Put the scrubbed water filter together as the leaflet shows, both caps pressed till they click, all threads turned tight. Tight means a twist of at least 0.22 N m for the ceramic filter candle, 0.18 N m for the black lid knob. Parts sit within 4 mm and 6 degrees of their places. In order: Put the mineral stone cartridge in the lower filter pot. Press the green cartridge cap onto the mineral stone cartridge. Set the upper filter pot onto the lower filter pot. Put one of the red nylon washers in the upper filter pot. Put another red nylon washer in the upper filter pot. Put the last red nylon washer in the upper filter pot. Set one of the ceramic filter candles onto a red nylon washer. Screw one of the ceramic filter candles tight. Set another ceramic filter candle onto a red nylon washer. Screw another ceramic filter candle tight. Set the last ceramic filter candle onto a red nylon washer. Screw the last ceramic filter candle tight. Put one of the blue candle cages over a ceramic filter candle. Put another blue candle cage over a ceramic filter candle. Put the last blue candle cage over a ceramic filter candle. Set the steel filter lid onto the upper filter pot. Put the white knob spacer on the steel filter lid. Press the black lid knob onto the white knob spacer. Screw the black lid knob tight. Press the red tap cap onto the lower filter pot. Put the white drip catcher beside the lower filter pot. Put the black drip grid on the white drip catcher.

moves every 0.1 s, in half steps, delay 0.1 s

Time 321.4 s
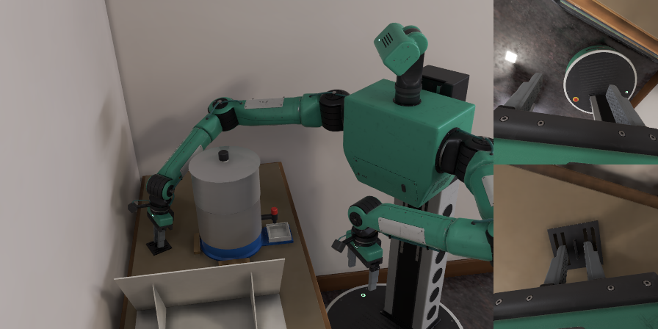C531 R408781598484598490449500586024e469698677 L562757521499600500464500593092e624679456

R503496500500500500476
hold
hold
hold
hold
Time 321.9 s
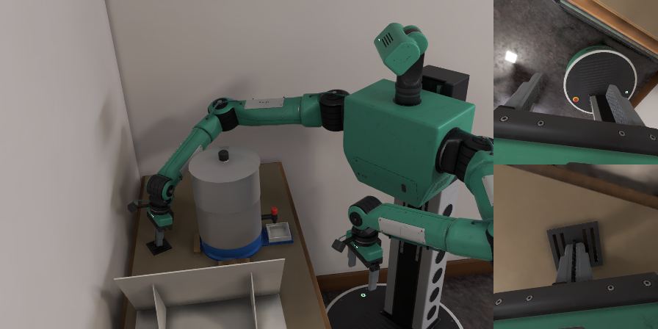C531 R408780598484598490449501586003e469698677 L562757521499600500464500593092e624679456

hold
R497476500
R492450499
R476416494
R464396488500504500500
R467384470500512500500
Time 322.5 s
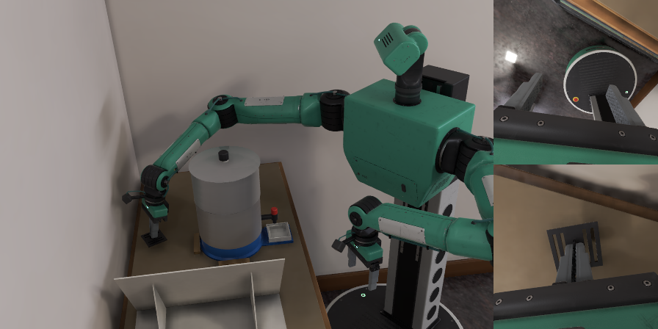C531 R402765597484598490450501587003e468694676 L562757521499600499464500593092e624679456

R483386449500520500500
R508394426501528502500
R531406412501532502500e486462426
R547422404500532500500e490462425
R558432400500532500500
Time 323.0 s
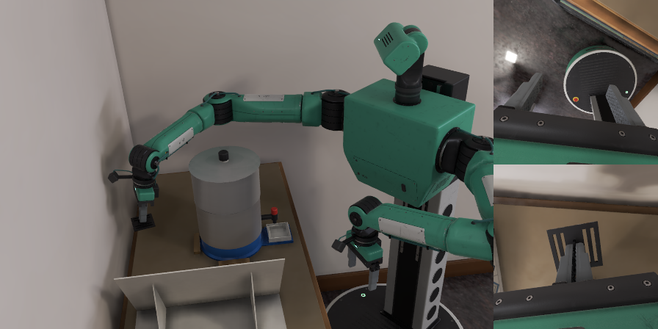C531 R405739577482598494473501596003e465684660 L562757521499600499464500593092e624679456

R565440400500530500500
R568444400500528500500
R571446404500522500500
R571448413500514500500
R560456435500508500500
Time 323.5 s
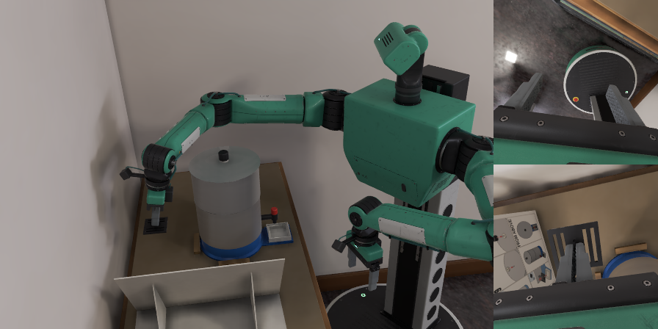C531 R423725552481598499495500600003e465677641 L562757521499600500464500593092e624679456

R545468460
R524482482
hold
hold
hold
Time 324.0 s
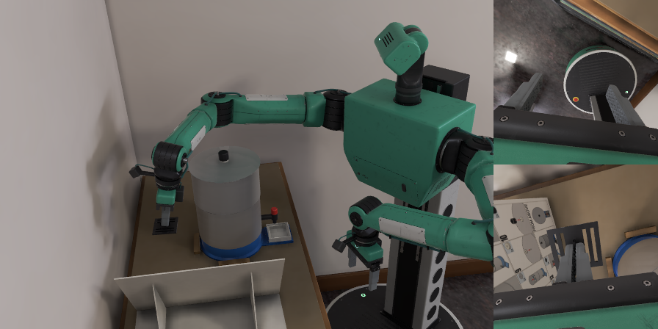C531 R429721546481598499497500600003e466675636 L562757521499600500464500593092e624679456

hold
hold
R503498503
hold
R503500503
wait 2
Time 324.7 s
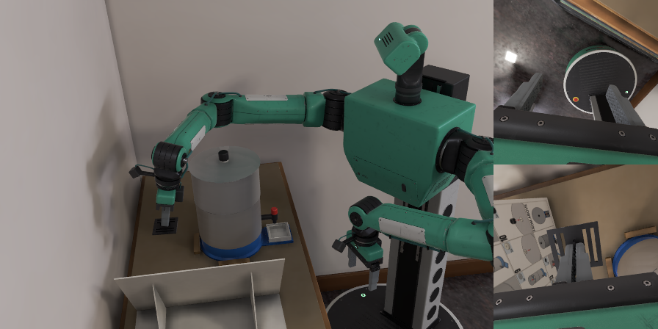C531 R429721546481598499497500600003e466675637 L562757521499600500464500593092e624679456

hold
B500500497
B500500486
B500500470
B500500454
R501498504497500500500 B500500442
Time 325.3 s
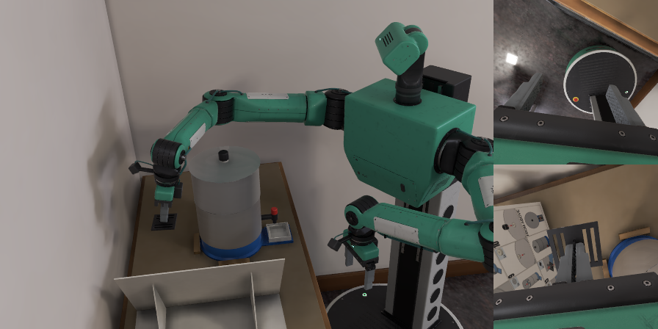C531 R426721554481598501501500600003e467675643 L558757523499600500468500595092e618679456

B500500434
B500500431
B500500430
B500500435
B500500443
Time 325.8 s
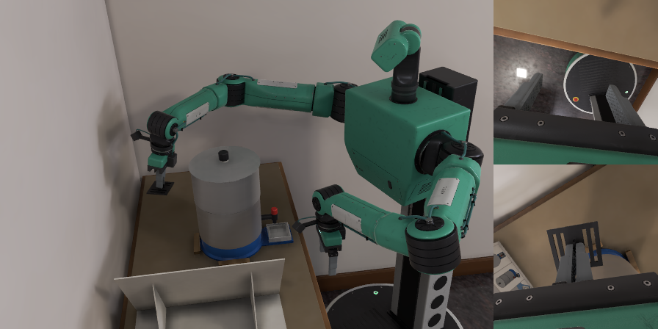C531 R418721607481598504527501596003e482675685 L537757543499600500494500600092e573679463

B500500455
B500500470
B500500486
hold
hold
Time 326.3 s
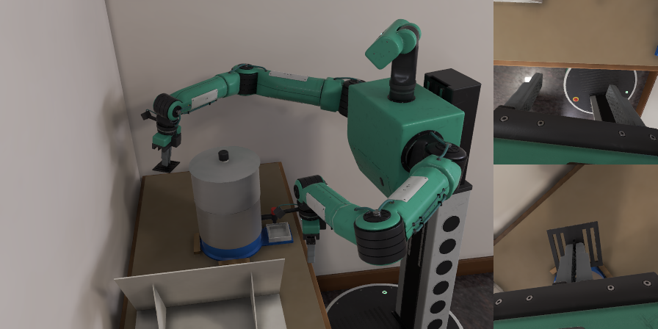C531 R418721631482598506538501592003e489675698 L529757553499600500506500600092e559679468

hold
hold
R518482503500502500500
R537462503500504500500
R559436503500508500500
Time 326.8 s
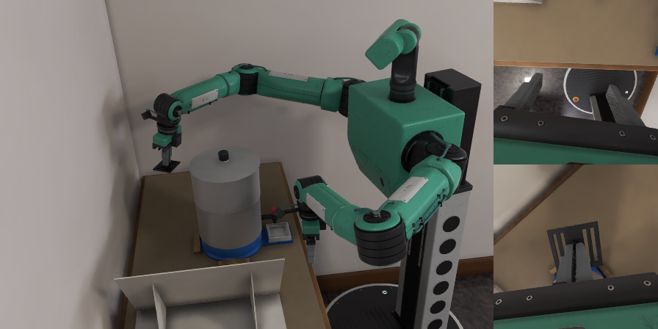C531 R420720631482598507539501592003e490675699 L529757553499600500506500600092e559679468

R581416503500512500500
R593408506500514500500
R600412505500514497500
R608420502500516497500e526444525
R614434499500516497500e535428526
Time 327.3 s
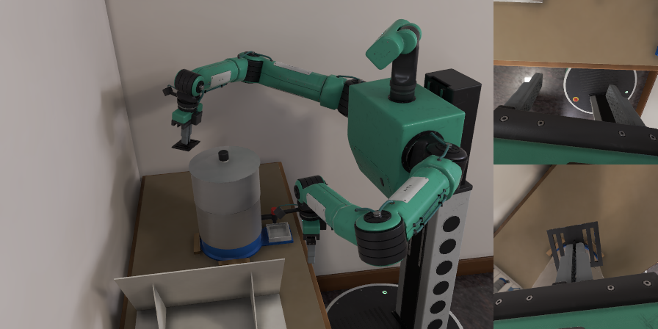C531 R440700632482598508548501588003e495666707 L530757553499600500506500600092e560679468

R624454496499516498500e535436526
R633476494499518498500e526462522
R633498494500518497500e517482517
R631516492500518497500e511492514
R630528494500520497500e508494509
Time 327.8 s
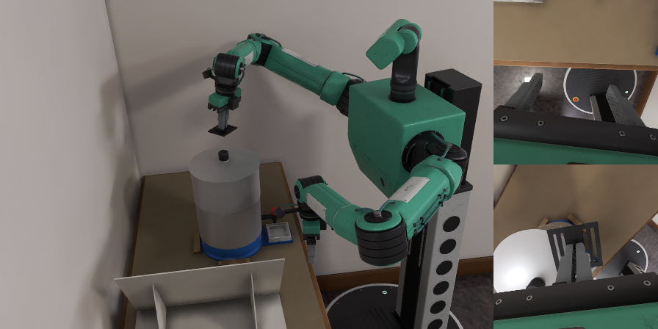C531 R476691631484598511562501579003e503653715 L530757552499600500506500600092e560679468

R628542498500520497500e505498506
R615562504500518497500e501506507
R599582509500518497500
R571602511499518498500
R546618509499518498500
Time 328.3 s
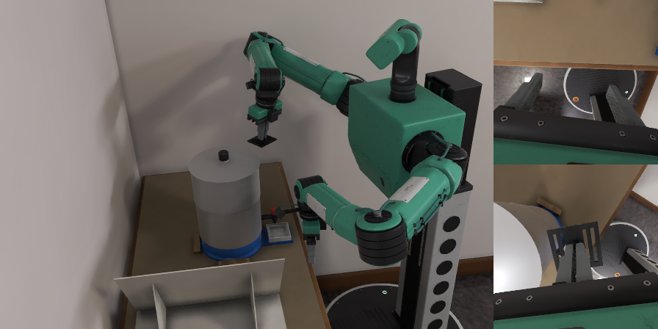C531 R503705632487598514573500568003e504654717 L530757552499600500506500600092e559679468

R529628507500518500500e477550491
R522628505500518500500e476552486
R519628505500516500500e473572486
R514628504500516500500
R508630504500516500500
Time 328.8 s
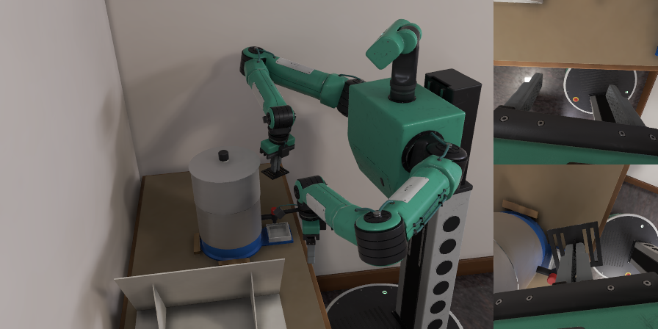C531 R511742634490598516584500554003e496673714 L530757552499600500506500600092e559679468

R505628503498514501500
R505626503498512501500
R504618502498510501500e492570484
R504592502500506500500e493552482
R503562500e495534488
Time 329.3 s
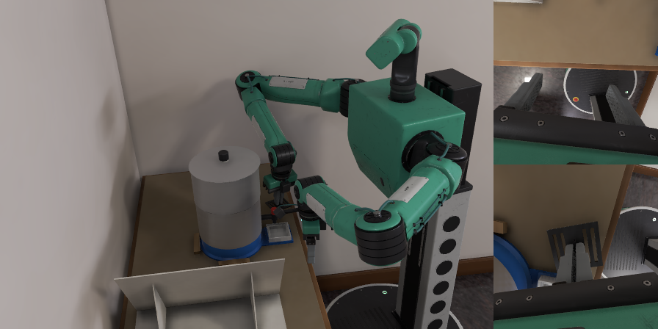C531 R512775634492598517590500543003e493692709 L530757553499600500506500600092e559679468

R501530502498502501500
hold
hold
hold
R501504502500500500521
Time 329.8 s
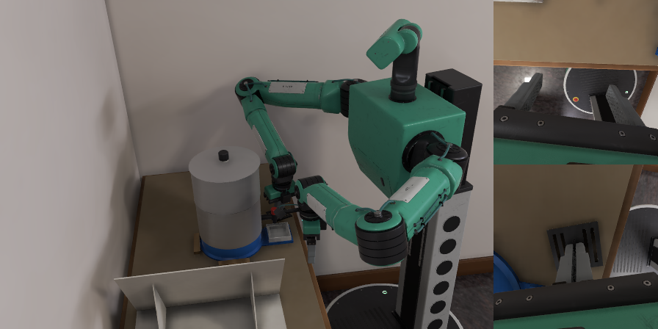C531 R512780634492598517590500543003e493694709 L530757552499600500506500600092e559679468

hold
hold
hold
hold
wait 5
R503478497
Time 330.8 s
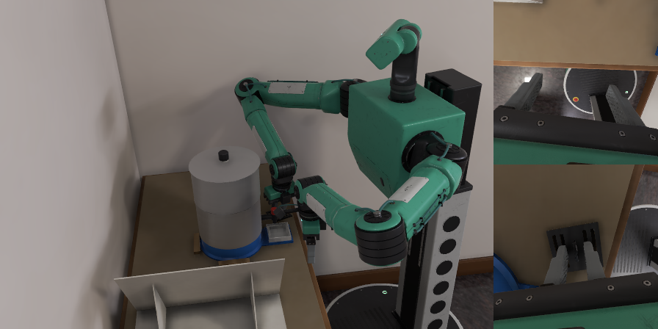C531 R512781634492598517590500543024e493694709 L530757552499600500506500600092e559679468

R505454493503500500500
R507430489508500504500
R508422485514498507500
R512444477515498508500
R514478473514500507500e475484430
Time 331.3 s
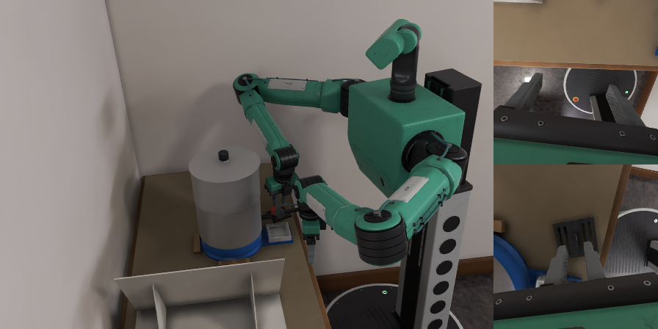C531 R514767632488597523590501544024e490686701 L530757552499600500506500600092e559679468

R508512485511500504500e482500444
R502528499508500504500e492516468
R501522504504500502500e497516484
R503508503
hold
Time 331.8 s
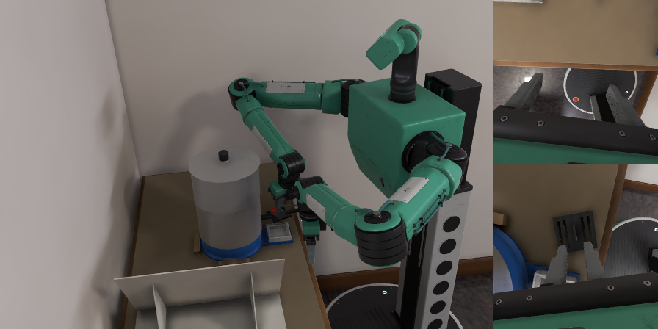C531 R515770629485594530590500543024e487688693 L529757552499600500506500600092e559679468

hold
R499522508
R496542517
R494548521
R496542517
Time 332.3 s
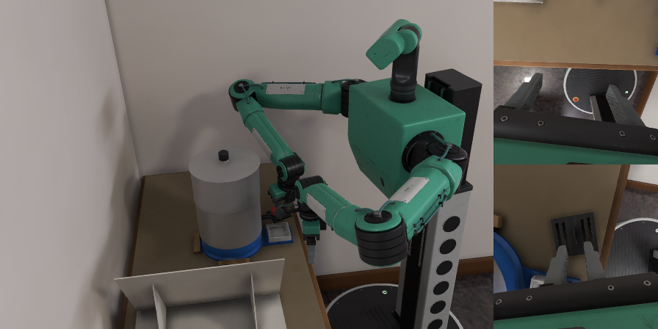C531 R514776631485594530590500543024e488692695 L530757552499600500506500600092e559679468

R498526510
hold
hold
R502498499500500500476
hold
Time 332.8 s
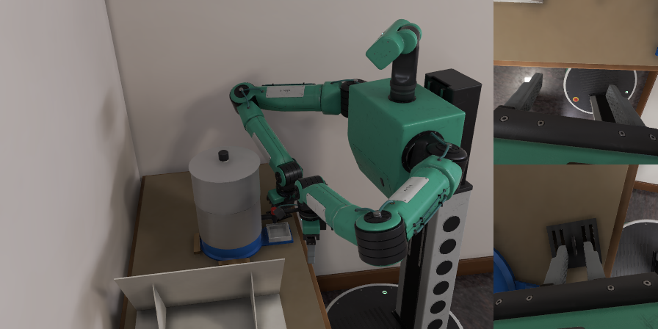C531 R513780633485594530590500543022e488694696 L530757552499600500506500600092e559679468

R501498502
hold
hold
hold
R502482499500494500500
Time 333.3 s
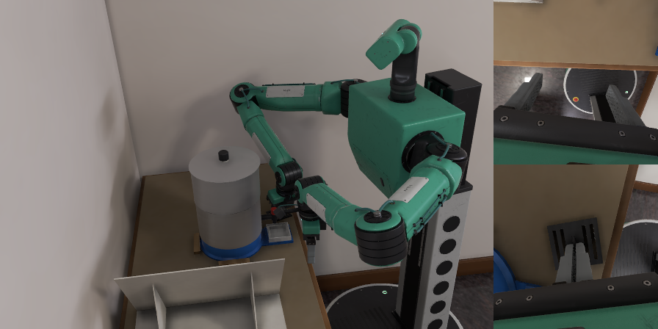C531 R513780633486594530590500543003e488694696 L530757552499600500506500600092e559679468

R503466497500486500500
R514452491500462500500
R524448482500436500500e495458475
R534458466501416502500e487456456
R537476451501408502500e486470442
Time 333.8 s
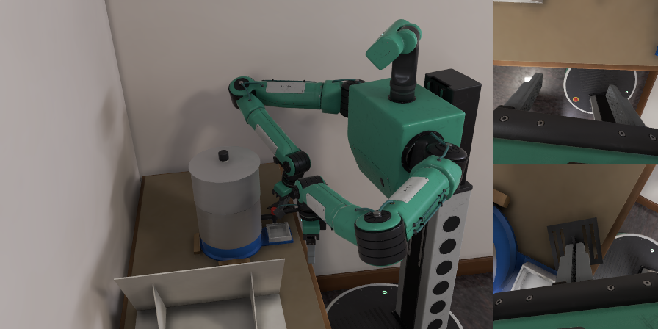C531 R517770629474594521563500578003e487685692 L530757553499600500506500600092e559679468

R530496436500406500500e487482438
R518512431499410498500e492486444
R501514439500428500500e495490463
R489510452500450500500e497490484
R478504461499472498500e501486492
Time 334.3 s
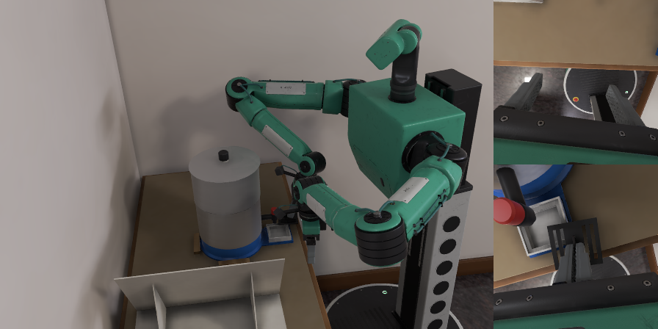C531 R521771614466594500500500600003e485682679 L530757552499600500506500600092e559679468

R472500463e501490489
R469498463500498500500
R472498466
R482498478498500501500
hold
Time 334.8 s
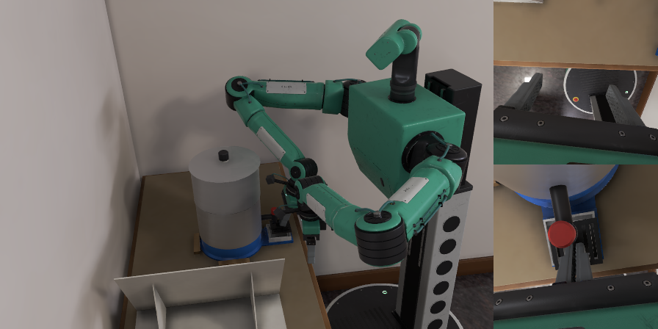C531 R513771605467594497491500600003e485679676 L530757552499600500506500600092e559679468

hold
hold
hold
hold
R500506500
R497514500
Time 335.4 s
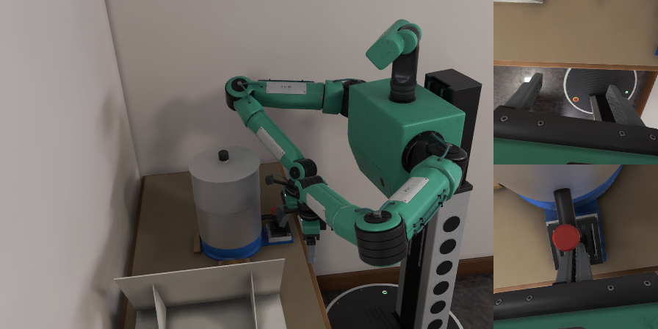C531 R513772604466594496491501600003e484680675 L530757552499600500506500600092e559679468

R497518500
R500518500
hold
R501502502
hold
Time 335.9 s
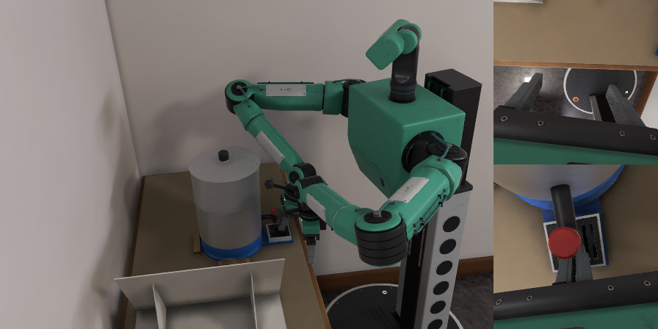C531 R512775604466594496491501600003e484682675 L530757552499600500506500600092e559679468

hold
R501500502500500500511
hold
hold
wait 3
R514490501
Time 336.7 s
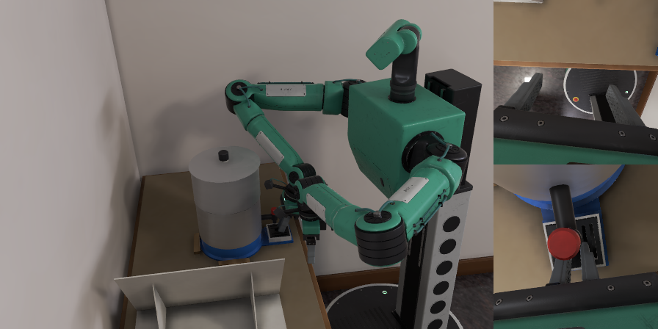C531 R512776604466594497491501600014e484682675 L530757552499600500506500600092e559679468

R528480503
R541470505500500497500
R546462506501500492500
R545450504502500480500
R539440504503500472500
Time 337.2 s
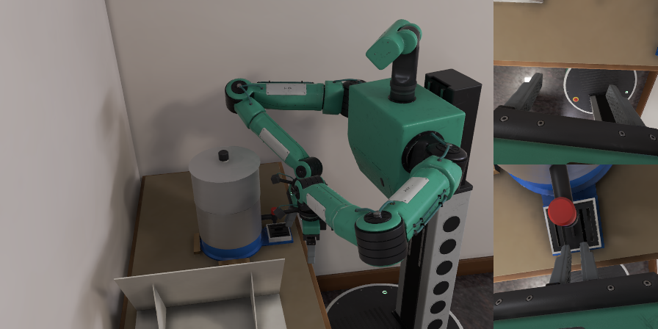C531 R521769605471596497491501600014e485678674 L530757552499600500506500600092e559679468

R529446504502500475500e507462533
R518460503502500483500e507472521
R510478500501500492500
hold
hold
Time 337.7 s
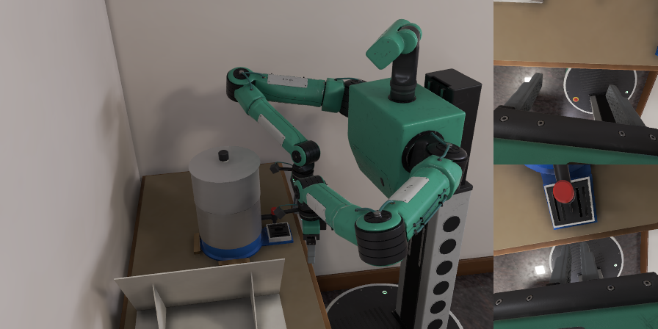C531 R526758605486599498491500600014e486672679 L530757552499600500506500600092e559679468

hold
hold
hold
hold
hold
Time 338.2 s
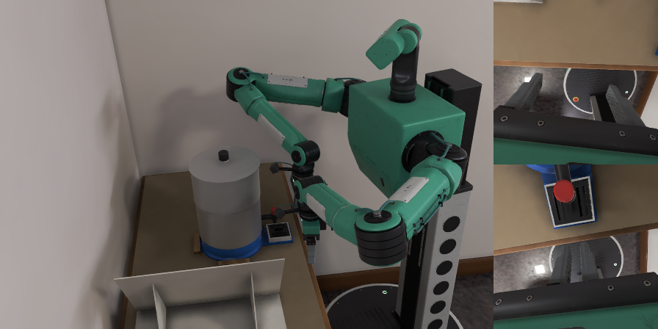C531 R526759605486599499491500600014e486672679 L530757552499600500506500600092e559679468

hold
hold
hold
hold
hold
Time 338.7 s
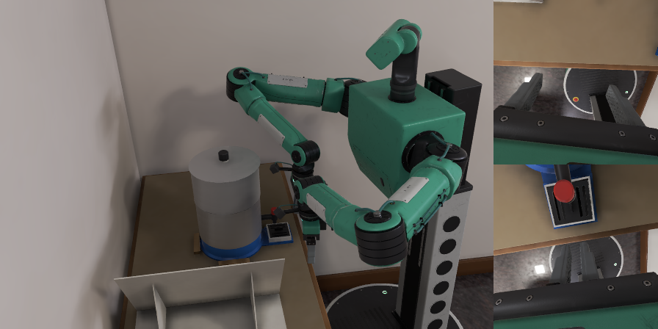C531 R526759605486599499491500600014e486672679 L530757552499600500506500600092e559679468

done
